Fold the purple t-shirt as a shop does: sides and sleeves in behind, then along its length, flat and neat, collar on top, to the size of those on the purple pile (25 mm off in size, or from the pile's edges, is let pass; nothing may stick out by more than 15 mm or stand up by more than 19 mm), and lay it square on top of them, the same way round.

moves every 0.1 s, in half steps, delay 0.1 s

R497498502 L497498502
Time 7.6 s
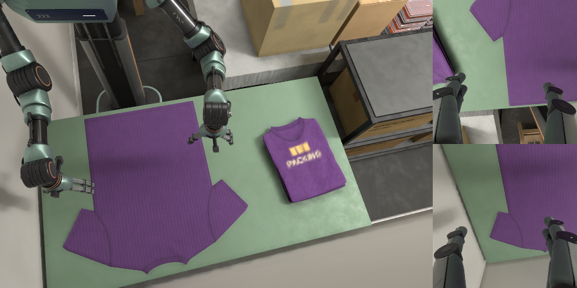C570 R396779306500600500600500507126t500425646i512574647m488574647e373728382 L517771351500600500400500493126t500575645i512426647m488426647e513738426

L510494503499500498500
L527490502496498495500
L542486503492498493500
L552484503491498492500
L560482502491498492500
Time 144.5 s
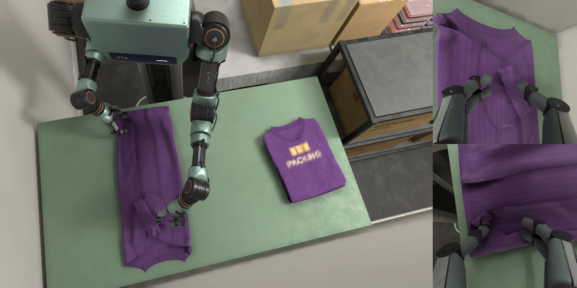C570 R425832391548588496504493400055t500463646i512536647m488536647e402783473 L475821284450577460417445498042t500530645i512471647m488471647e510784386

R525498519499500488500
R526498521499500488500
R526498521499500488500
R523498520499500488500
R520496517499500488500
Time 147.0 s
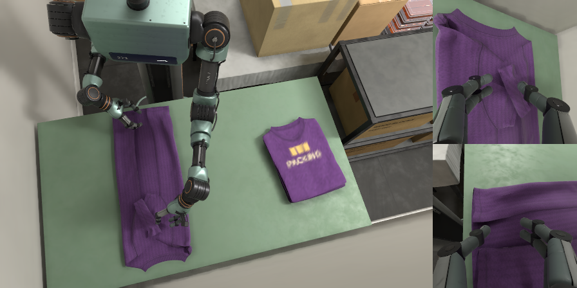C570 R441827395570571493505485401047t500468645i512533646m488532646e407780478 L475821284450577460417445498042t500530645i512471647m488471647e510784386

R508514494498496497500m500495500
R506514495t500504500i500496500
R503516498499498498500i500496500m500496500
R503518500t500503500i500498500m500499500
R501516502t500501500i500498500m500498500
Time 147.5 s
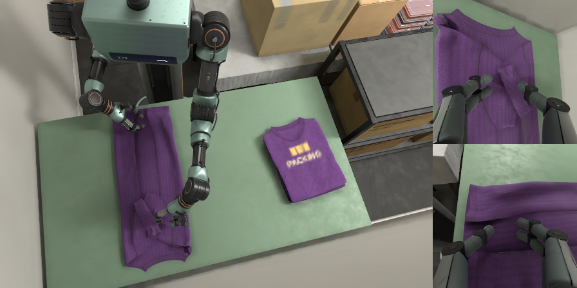C570 R442831393572569494507484402037t500473645i512528646m488527646e408781476 L475821284450577460417445498042t500530645i512471647m488471647e510784386

R501514502t500502500
R501514502t500505499i500496500m500496500
R500512503t500499500i500499500m500500501
R498506507
R497502510m500501500
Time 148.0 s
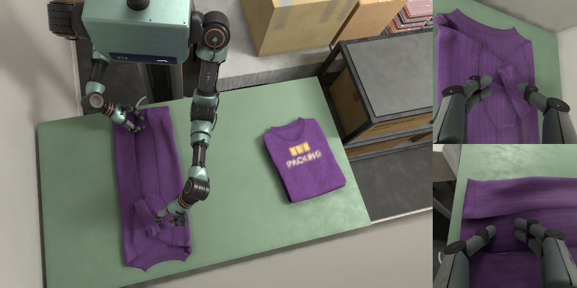C570 R442835394572569494507484402032t500476645i512525646m488525647e407781476 L475821284450577460417445498042t500530645i512471647m488471647e510784386

R496502515t500497501
R496500518t500496501
R496500521
R496502521
R496502518t500496502
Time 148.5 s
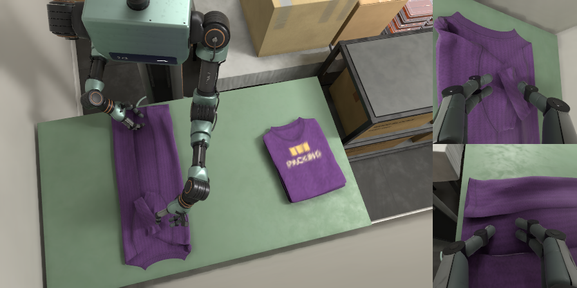C570 R442835397572569494507484402034t500475645i512525646m488526647e405779479 L475821284450577460417445498042t500530645i512471647m488471647e510784386

R496502515t500495502
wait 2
Rt500494501
hold
R499502506
R497502510500500503500t500494501 L500496503499504498500
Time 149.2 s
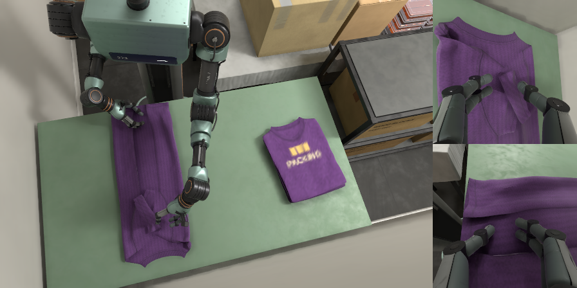C570 R441835399572569494507484402034t500474645i512525646m488526647e405778480 L475821284450577460417445498042t500530645i512471647m488471647e510784386

R496502515 L501496504498510497500
R497502520500500503500 L502498503498512494500
R496502521500500503500 L502498503498514494500
R496502521500500503500 L500496503498514494500
R495502524501500504500 L501496504498514494500t500501500i500499500m500499500
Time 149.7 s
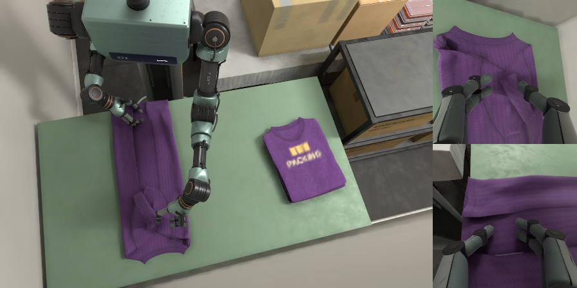C570 R440835402571570493507484402036t500473646i512525646m488526647e404776483 L476820284449578464415448508042t500530645i512471647m488471647e510783384

R495502526 L501496504498516494500
R495502526500498503500 L502496503497518492500
R495502524500498503500 L502496503497518492500
R496502521500500503500t500496501 L502498503498518491500i500499500m500499500
R496502518500500503500 L502496503497520490500
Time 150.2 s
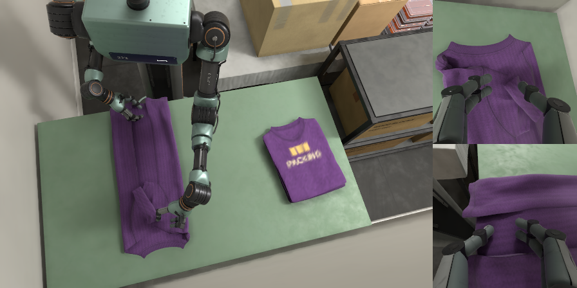C570 R439835407569572494508485401036t500473646i512525646m488526646e404772488 L476820285449581471414454523043t500531645i512470647m488470647e511781381

R496502515500500503500 L501496504496518491500
R497502512 L501496504498512494500
hold
hold
hold
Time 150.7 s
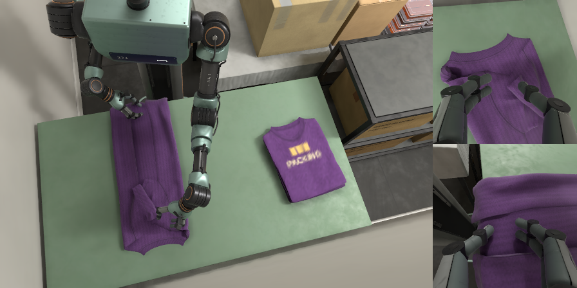C570 R439835409568573494507485401036t500472646i512525646m488526646e404770489 L476820285451583474414459531044t500531645i512470647m488470647e510780379

Rt500497500
hold
hold
Rt500497501
R498496504t500498501 L500498503499504498500
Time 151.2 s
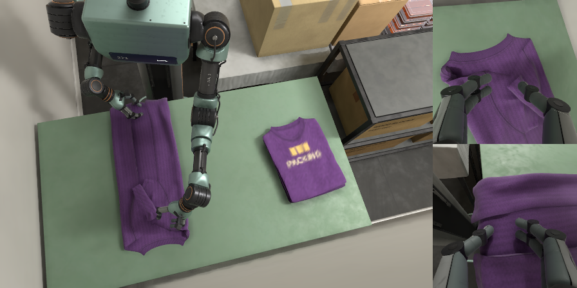C570 R439835409568573494508485401036t500472645i512525646m488526646e404770489 L477820285451583474414459531044t500531645i512470647m488470647e510780379

R496480501t500503500i500498500m500497500 L501498504496512495500
R492466499t500507498i500496499m500495499 L501496504497520492500t500501500i500499500m500499500
R490460497t500502499i500500501m500501500 L501496504497522490500
R488466491t500498500i500502500 L502496503497522490500
R485474486i500503501 L501496504497524490500t500501500
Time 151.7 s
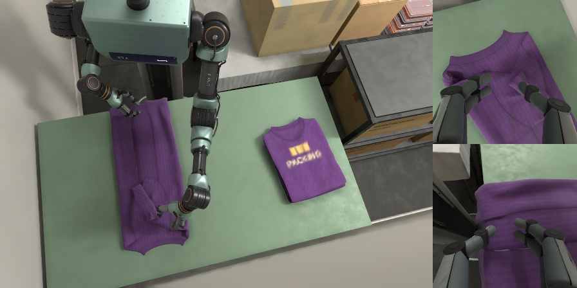C570 R437828409568573494508485401031t500476644i512524646m488523646e401770490 L477820286452585479417465544045t500532645i512469647m488469647e510778378

R481480479498502501500t500497501i500503500m500503500 L504496505497524490500t500501500i500499500m500499500
R478482471498504504500 L501496504497524490500
R474480462498506504500t500498500i500503500m500503500 L501496504496524491500t500501500
R471482455498506504500t500498500 L502498506497524490500
R468482444496506505500t500497500i500503500m500503500 L504496505496524488500t500501500i500499500m500499500
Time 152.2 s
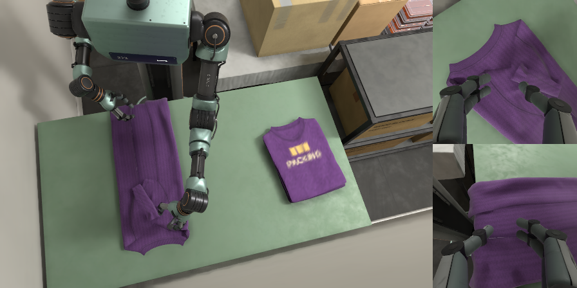C570 R430823399566575491505484401040t500471645i512528647m488528646e384774484 L478819287457589487427475564047t500533645i512468647m488468647e509775374

R467484437495508506500 L502496503496524488500
R468486431496508508500t500497500i500503500m500503500 L502498506496524488500t500501500
R471490429496508508500 L502496506497524490500
R473490425496508508500t500497500i500503500m500503500 L502496506496524491500t500501500i500499500m500499500
R478492429497506510500 L504496505496524491500
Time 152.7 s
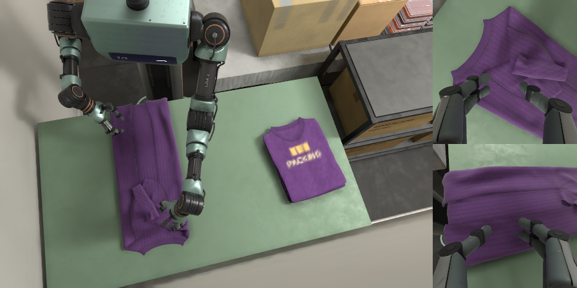C570 R422820380560579484499481402047t500468645i512531647m488531646e373782468 L478819288464593492441484579049t500534645i512468647m488468647e507772371

R486494428497504510500t500498500 L502496506497524490500t500501500i500499500m500499500
R491498432499502508500 L504496505497522490500
R494498432500500510500i500501500m500501500 L504496505496522488500t500501500i500499500m500499500
R496498432500498510500t500499500 L504496505496522488500
R498498434502496509500i500501500m500501500 L502496506497522490500i500499500m500499500
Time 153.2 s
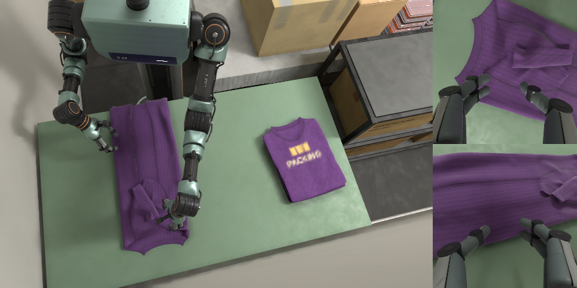C570 R419819361553583483500480402050t500466645i512533647m488533646e382792448 L479819289472596496458492590051t500535645i512467647m488467647e504771370

R498498434503494510500 L502498506498522491500
R499498433503494510500t500499500i500501500m500501500 L502498506496522491500
R499500433503492510500 L502496506496522491500
R499500436503492510500 L502496506498520491500t500501500i500499500m500499500
R500500437503490510500 L501496504498520491500
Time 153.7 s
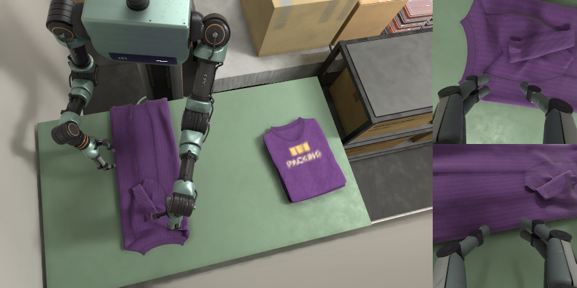C570 R418820345547588489507483402052t500465645i512534647m488534646e390795430 L479818290479598498475497597051t500535645i512466647m488466647e502770370

R502502440504490512500t500499500i500501500m500501500 L501496504497518492500
R502502440504490512500 L502496506497518492500
R502504443504490509500 L504498505497516492500t500501500i500499500m500499500
R502504443504490509500 L502496506497516492500
R503504448504490509500t500499500i500501500m500501500 L501496504497516492500
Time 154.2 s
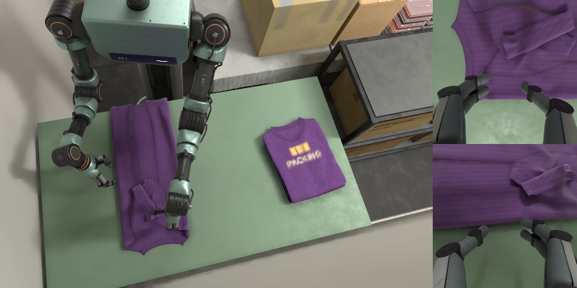C570 R418821328539592498519490402053t500464645i512534646m488534646e398791405 L480818291486599498492501600053t500536645i512465647m488465647e500769370

R503504455504490509500 L501496504498514494500
R504504459503490508500 L501498504498512494500
R504502462503492508500 L502498506498512494500
R503502470502494506500 L501498504499510496500
hold
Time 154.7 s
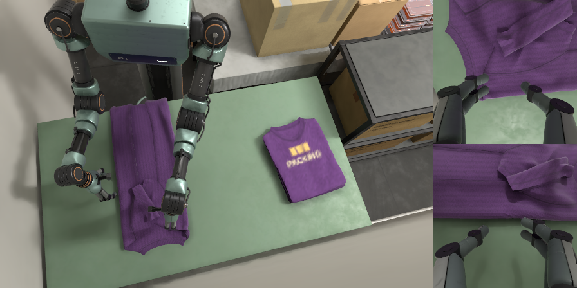C570 R419823317533594505527495404054t500464645i512535646m488535646e402785392 L480818291491600498504503600054t500536645i512465647m488465647e498769371

hold
hold
hold
hold
B501498504
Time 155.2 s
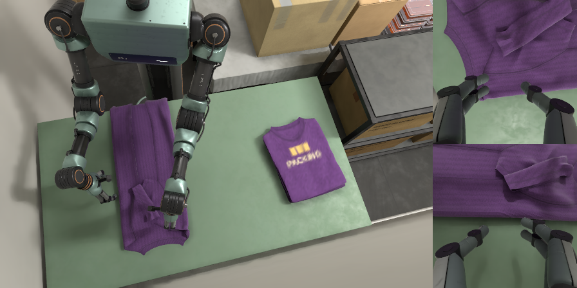C570 R419823316532594504527495404054t500464645i512535646m488535646e402785392 L480818291491600498504503600054t500536645i512465647m488465647e498769371

B506490516
B514478534
B521468550
L493500498 B525462559
B525461561
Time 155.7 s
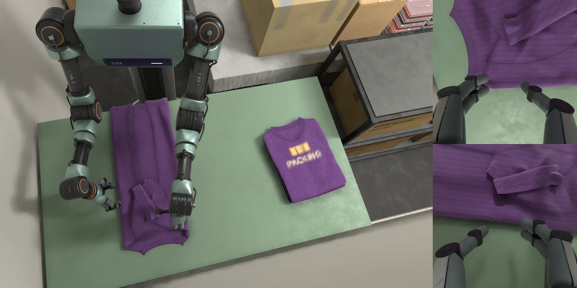C570 R424823305532595509540495409054t500464645i512535646m488535646e397784377 L489818288492600497491503600054t500536645i512465647m488465647e496769369

B523466556
B518473545
B510485526
hold
R502496506
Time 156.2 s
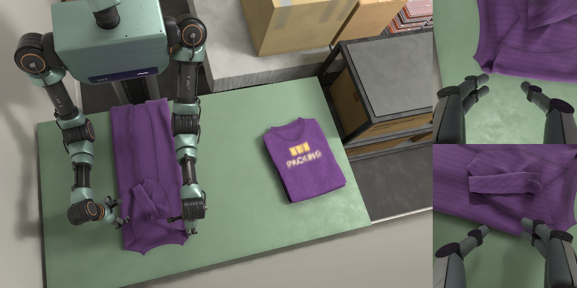C570 R431823293530594513552495415054t500464645i512535646m488535646e395785362 L497818285492600496477502597054t500536645i512465647m488465647e493770368

hold
hold
hold
R500504500
R504508505500498503500
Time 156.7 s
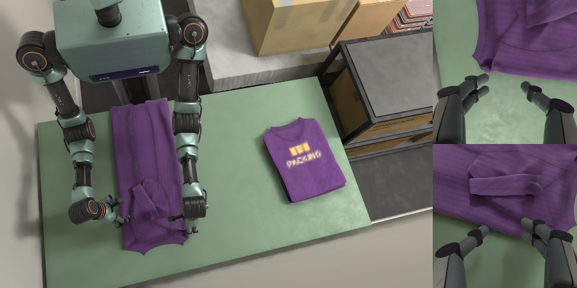C570 R432823294530594513552495415054t500464645i512535646m488535646e395785362 L498818286492600496478502597054t500536645i512465647m488465647e494769367

R508510507498498504500
R509512508498498504500
R510512507
R509512506500498503500
R509512506
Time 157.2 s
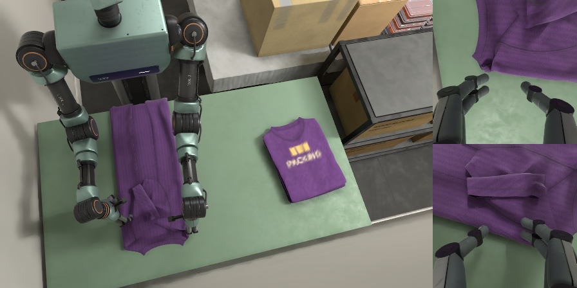C570 R434826295528595512553496415054t500464645i512535646m488535646e398785364 L498818286492600496478503597054t500536645i512465647m488465647e493769367

R510514507
R513514510
R514514509500500497500
R517510510501500494500
R517508510502500493500 L500498503
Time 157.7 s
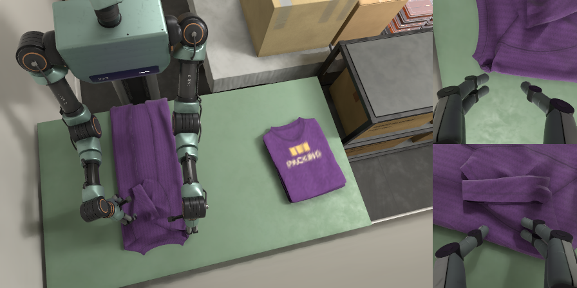C570 R437831297528595513554496416054t500464645i512535646m488535646e400785366 L498818286492600496478503597054t500536645i512465647m488465647e493769367

R518504511504500492500
R518500511504500492500
R521498514506500488500
R521498514508498487500
R521498514508498487500
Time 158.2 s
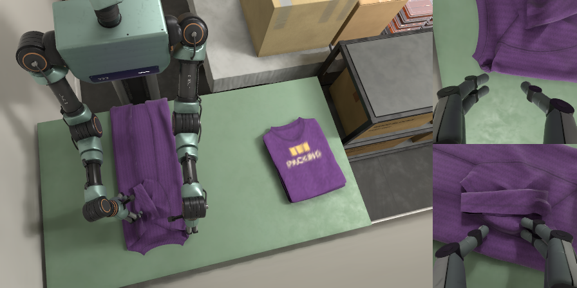C570 R442832299536592517553495416054t500464645i512535646m488535646e401785366 L498818286492600496478503597054t500536645i512465647m488465647e493769367

R522496513506498485500
R524496515506498485500
R522496516508498487500
R522496516508498487500
R522496513508498487500
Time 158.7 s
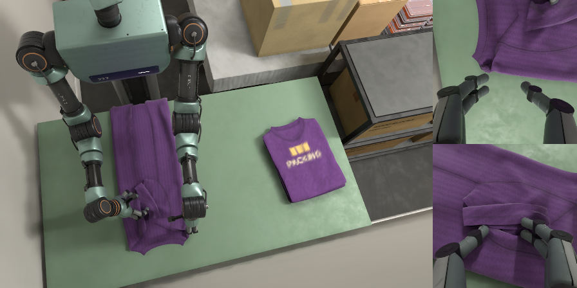C570 R449831303547585524554494416054t500464645i512535646m488535646e400785366 L498818286492600496478503597054t500536645i512465647m488465647e493770367

R522496513506496488500
R522496513506496488500
R524496515506498488500
R524494515506498488500
R525496516508496487500
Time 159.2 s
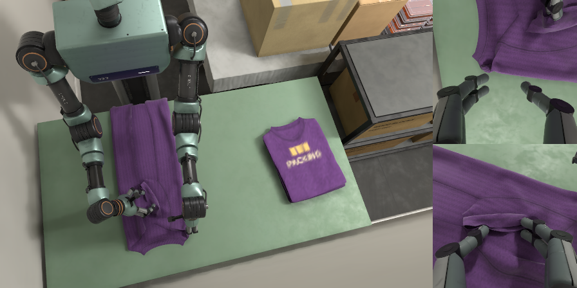C570 R456830307555577530556493417054t500464645i512535646m488535646e401785366 L498818286492600496478503597054t500536645i512465647m488465647e493770367

R525496516508496487500
R524496515509496488500
R522496513507496490500
R520496513506496491500
R516496511506498491500
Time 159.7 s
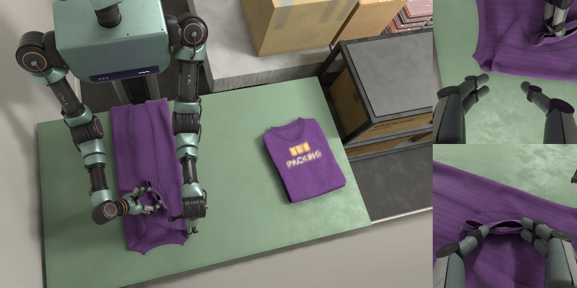C570 R462830310562569538558492419054t500464645i512535646m488535646e402784364 L498818286492600496478503597054t500536645i512465647m488465647e493770367

R509494506505500494500
R504490502504500495500
R503486500502500496500
R503484500502500496500
R503480500502500496500
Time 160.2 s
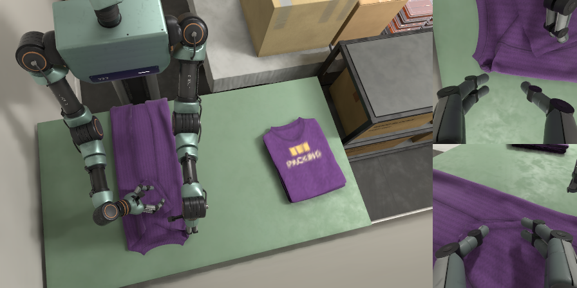C570 R464827310565565540558492419054t500464645i512535646m488535646e402783363 L498818286492600496478503597054t500536645i512465647m488465647e493770368

R500480500
R500480497502500499500
R500482497502500499500
R500488500
hold
